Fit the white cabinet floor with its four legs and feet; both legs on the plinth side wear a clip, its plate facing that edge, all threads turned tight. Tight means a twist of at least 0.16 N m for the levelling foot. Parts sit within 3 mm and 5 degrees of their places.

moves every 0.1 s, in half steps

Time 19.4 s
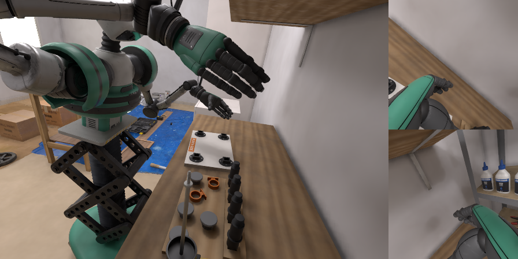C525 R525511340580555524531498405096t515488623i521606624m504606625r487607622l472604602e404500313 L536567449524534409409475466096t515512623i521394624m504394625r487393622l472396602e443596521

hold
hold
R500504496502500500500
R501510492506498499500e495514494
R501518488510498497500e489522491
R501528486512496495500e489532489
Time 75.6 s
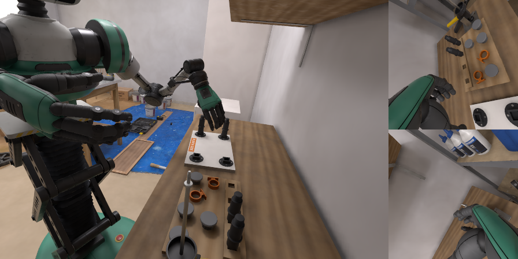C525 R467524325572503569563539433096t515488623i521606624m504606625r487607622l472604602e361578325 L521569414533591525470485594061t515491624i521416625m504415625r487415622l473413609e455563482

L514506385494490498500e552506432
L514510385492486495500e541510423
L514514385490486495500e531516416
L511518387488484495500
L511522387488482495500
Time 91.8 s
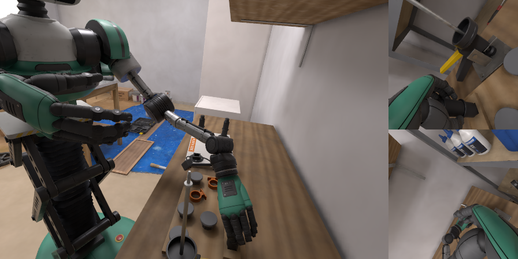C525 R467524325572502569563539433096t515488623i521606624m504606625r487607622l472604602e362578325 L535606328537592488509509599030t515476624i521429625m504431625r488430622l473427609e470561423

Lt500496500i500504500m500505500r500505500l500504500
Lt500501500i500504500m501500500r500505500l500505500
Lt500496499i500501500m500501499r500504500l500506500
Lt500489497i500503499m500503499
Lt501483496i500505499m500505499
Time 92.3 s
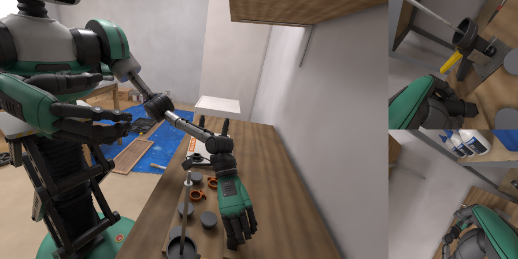C525 R467524325572502569563539433096t515488623i521606624m504606625r487607622l472604602e362578325 L534606328537592488509509599027t515474624i521432625m504433625r488437622l472435610e470561423

L500488500t501488497m500504499
L500470500i500506498m500505498
L500442502i500507498
L498416506
L495400514
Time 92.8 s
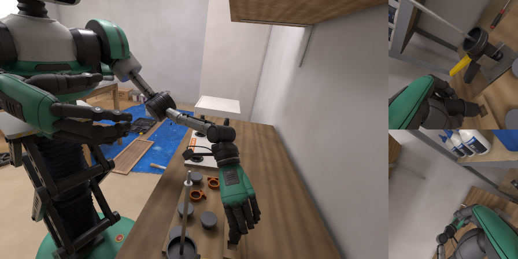C525 R467524325572502569563539433096t515488623i521606624m504606625r487607622l472604602e362578325 L534595329537592488509509599025t516473624i521432625m503433625r488437622l472436609e472559425

L494394528500498498500t500488497
L490396543t500486496i499507498m501505498
L487404559t501484496i499508498m501506498
L482416575500498500500i499509498
L479430589502496498500i500509498
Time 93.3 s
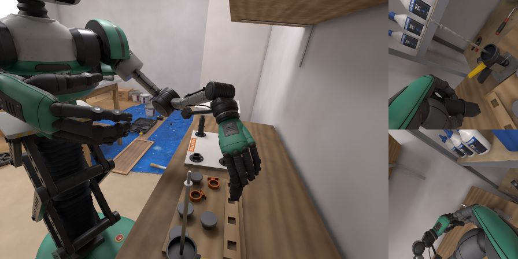C525 R467524325572502569563539433096t515488623i521606624m504606625r487607622l472604602e362578325 L531570341539591488507510599025t516473624i521432625m504433625r488437622l472436609e476557436

L478446598e498508574
L477460606502498498500e489510581
L475478610
L475494612502498502500
L475508612502496502500
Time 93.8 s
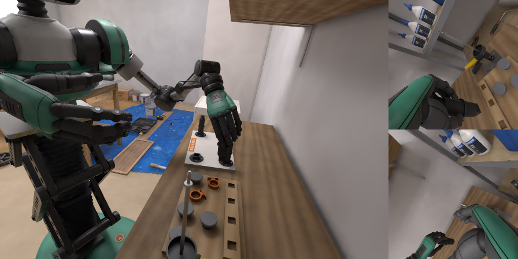C525 R467524325572502569563539433096t515488623i521606624m504606625r487607622l472604602e361578325 L525561369540591490505509599025t516472624i521432625m504433625r488437622l472436609e473560459

L475518612
L475528610500498502500e440508593
L477536608502498504500e429512582
L477542606502498504500
L477546604502498504500
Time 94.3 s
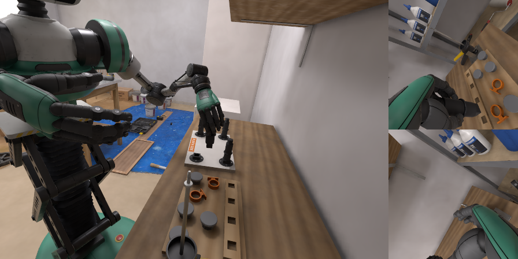C525 R467524325572502569563539433096t515488623i521606624m504606625r487607622l472604602e361578325 L519568398539591491503509600025t516472624i521432625m504433625r488437622l472436609e456562483

L477550604502498504500
L479554603502498504500
L480554599500498506500
L482552591
L486546575502498504500
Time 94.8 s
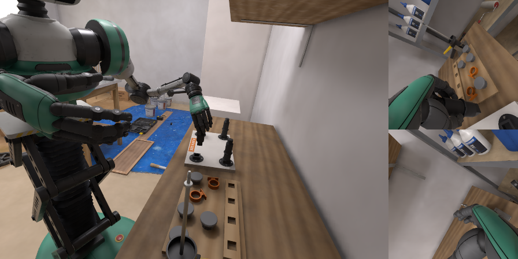C525 R466524325572502569563539433096t515488623i521606624m504606625r487607622l472604602e361578325 L513581423536593491501510600025t516472624i521432625m504433625r488437622l472436609e432566492

L490534553
L493520532502498502500
L497510514
hold
hold
